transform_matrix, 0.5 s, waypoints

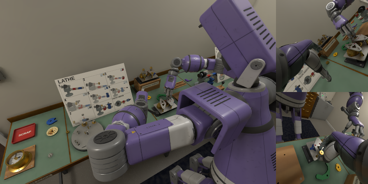R 427 -5 75, -7 3 -100, -61 79 7, 21, tips 14 29 124, 24 65 126, 6 65 125, -10 41 63. L 419 216 120, 42 -19 -89, -74 49 -45, 96, tips 15 12 123, 24 -105 124, 6 -106 125, -10 -40 66. Base. Camera -74 507 713, 66 -34 -67, -46 -89 0
right matrix: -0.789 -0.611 -0.065 0.427 -0.613 0.789 0.033 -0.005 0.032 0.066 -0.997 0.075; gripper: 0.021; thumb: 0.014 0.029 0.124; index: 0.024 0.065 0.126; middle: 0.006 0.065 0.125; ring: -0.010 0.041 0.063
left matrix: -0.526 -0.742 0.416 0.419 -0.848 0.493 -0.192 0.216 -0.063 -0.453 -0.889 0.120; gripper: 0.096; thumb: 0.015 0.012 0.123; index: 0.024 -0.105 0.124; middle: 0.006 -0.106 0.125; ring: -0.010 -0.040 0.066
base: 0.000 0.000 0.000

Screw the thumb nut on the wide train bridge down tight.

right matrix: -0.699 -0.712 -0.069 0.428 -0.715 0.699 0.023 -0.006 0.032 0.066 -0.997 0.074; gripper: 0.022; thumb: 0.015 0.028 0.124; middle: 0.007 0.065 0.125; ring: -0.010 0.040 0.066
left index: 0.024 -0.106 0.124; middle: 0.005 -0.106 0.125
